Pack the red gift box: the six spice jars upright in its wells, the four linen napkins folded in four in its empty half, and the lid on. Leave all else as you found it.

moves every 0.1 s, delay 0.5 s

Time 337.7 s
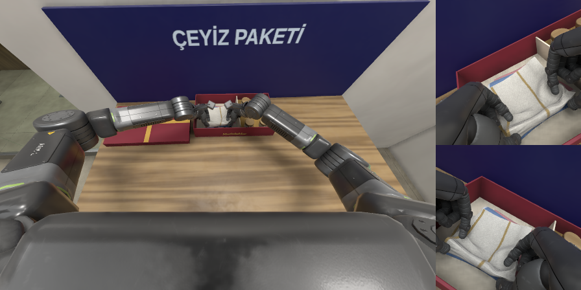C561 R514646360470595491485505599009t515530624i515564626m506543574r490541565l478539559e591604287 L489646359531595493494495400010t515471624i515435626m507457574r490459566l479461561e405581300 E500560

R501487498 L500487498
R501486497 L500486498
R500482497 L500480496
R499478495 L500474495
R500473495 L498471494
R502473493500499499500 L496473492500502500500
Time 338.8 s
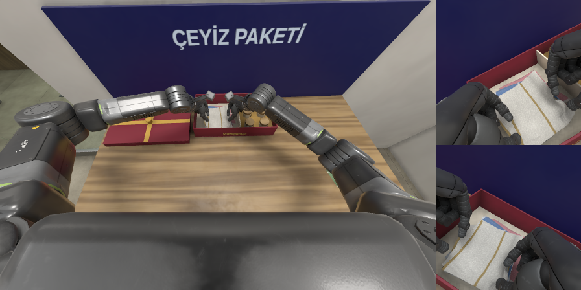C561 R514633359470595491485505599009t515530624i515564625m506543574r490540566l478539559e593600289 L489632357531595493494495400010t515471624i515435626m507457574r490459566l479461560e402574300 E500560

R516486487504487494500 L484488488503514506500
R513489489503489495500 L487489490503511505500
R509492492502492496500 L491492493502508503500
R505496496501496498500 L496495496
hold
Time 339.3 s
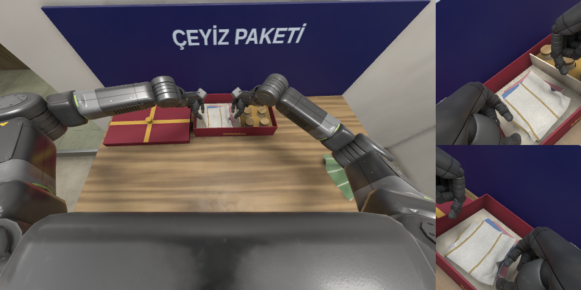C561 R521623353480598492469501595009t515530624i515564625m506543574r490540566l478539559e602592288 L481623352520598493473499404010t515471624i515435626m507457574r490459566l479461560e393564297 E500560

hold
R500499499
L500499499
B499497500
B498490500
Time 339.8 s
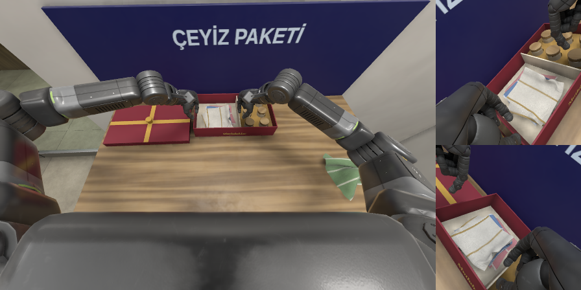C561 R526619350488599494456500590009t515530624i515564625m506543574r490540566l478539559e606589287 L476619349513599494459500409010t515471624i515435626m507457574r490459566l479461560e390561294 E500560

B496481500
B493472500
B491463500
L503498498 B489455500
B488449500
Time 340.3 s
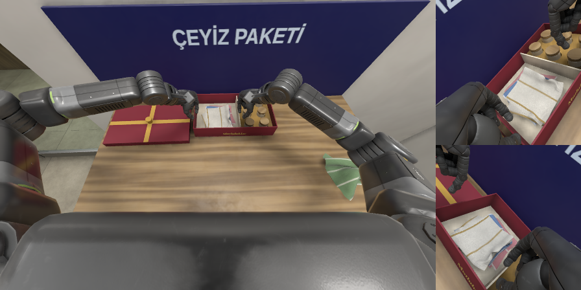C561 R527619350488599494456500590009t515530624i515564625m506543574r490540566l478539559e607589287 L477619349514599494459500409010t515471624i515435626m507457574r490459566l479461560e390561294 E500560

B486443500
B485439500
B484435500
B484433500
B484432500
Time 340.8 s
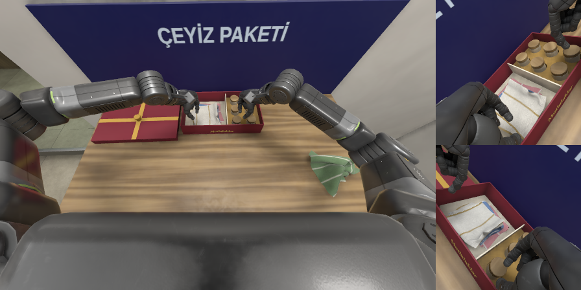C561 R527619350488599494456500590009t515530624i515564625m506543574r490540566l478539559e605589287 L477619349513599494459500409010t515471624i515435626m507457574r490459566l479461560e388561295 E500560

B484432500
B484433500
B484436500
B485440500
B487446500
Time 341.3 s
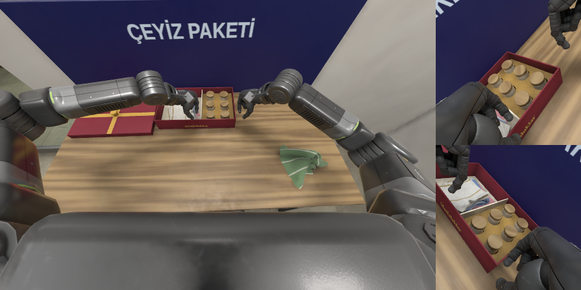C561 R526619350488599494456500590009t515530624i515564625m506543574r490540566l478539559e603589287 L476619349513599494459500409010t515471624i515435626m507457574r490459566l479461560e386561295 E500560

B489453501
B490460501
L497500500500500500500 B492468500
B494476499
L498499499 B497485500
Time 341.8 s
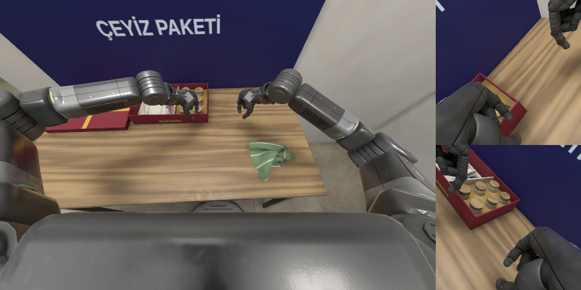C561 R526619350487599494456500590009t515530624i515564625m506543574r490540566l478539559e602589288 L476619349513599494460500409010t515471624i515435626m507457574r490459566l479461560e386561295 E500560

hold
hold
hold
hold
hold
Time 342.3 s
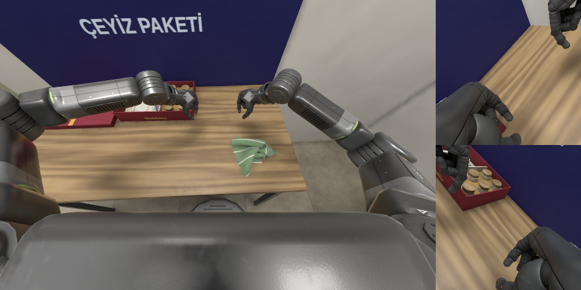C561 R526619350487599494456500590009t515530624i515564625m506543574r490540566l478539559e605589287 L476619349513599494460500409010t515471624i515435626m507457574r490459566l479461560e388561294 E500560

Rt500499500i500501500 Lt500501500i500499500
R504500495500497500500t500494500i500506500 L506500499500503501500t500506500i500494500
R506502490501493499500t500488500i499512500 L512502499501507501500t500508500i500492500
R511503484502489499500t500488500i499512500 L520503498501511501500t500506500
R514504479502486499500 L526504496502514501500
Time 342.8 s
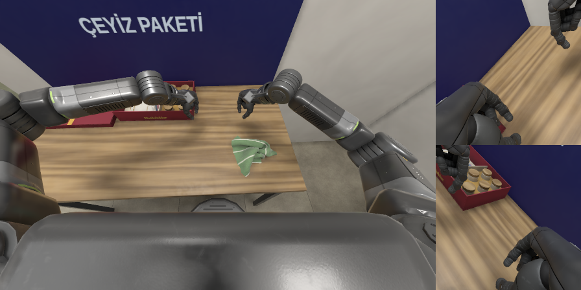C561 R527619350488599494456500590009t515530624i515564625m506543574r490540566l478539559e607589286 L476619349513599494460500409010t515471624i515435626m507457574r490459566l479461560e390561294 E500560

R516505477502484498500i500503500 L529504496502516502500
R516505477501484498500 L530505496502517502500
R515505477501484498500 L529505497502516502500
R515505477501484499500 L529505497502516501500e523499515
R514506477502484499500 L528504497501516501500
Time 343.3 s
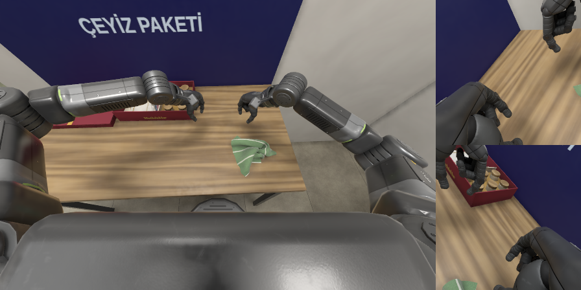C561 R530620344490599494445499583028t515517624i515577626m506543575r490540566l478539559e612588282 L483620349511599494448500415021t515478624i515428626m507457574r490459566l479461560e394562297 E500560

R513506477502484498500 L528504497502516502500
R509506476502484498500 L527505496502516502500
R504507474501484499500 L526507495502516501500
R499508473501484499500 L523508495502516501500
R494509471501483499500 L520509495502516500500
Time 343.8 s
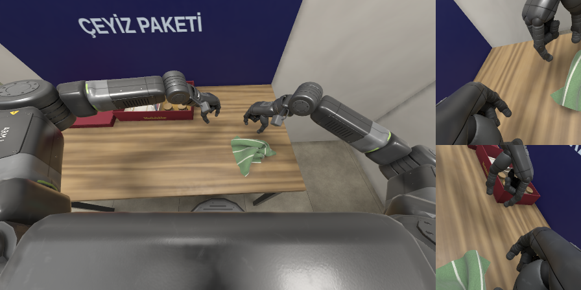C561 R538624333494600495424499565029t515516624i515577626m506543575r490540566l478539559e620585273 L498624347506600494425500433021t515479624i515427626m507457574r490459566l479461560e404562305 E500560

R490509471501483499500 L518510494502516500500
R488509470501484499500 L517511493501517500500
R487510470502484500500 L517510492502517500500
R487510470502484500500 L517511493502516500500
R488510471501484500500 L517511492502516501500
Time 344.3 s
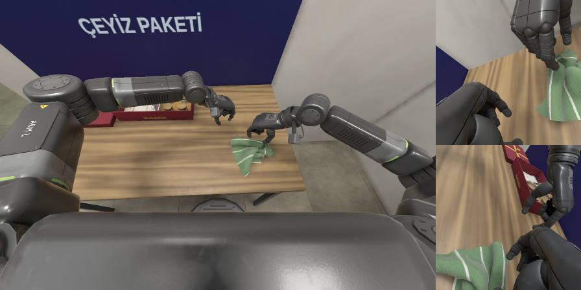C561 R540628321498600497409499541029t515516624i515577626m506543575r490540566l478539559e624583267 L510627346502600497410500457021t515479624i515427626m507457574r490459566l479461560e415564310 E500560

R488511473501485499500 L516512493502516501500e521508503
R490514480501489499500 L513513494501513500500
R492517487501493500500 L510516496501509500500
R494519493 L507518497501505500500
R496518497 L504518498
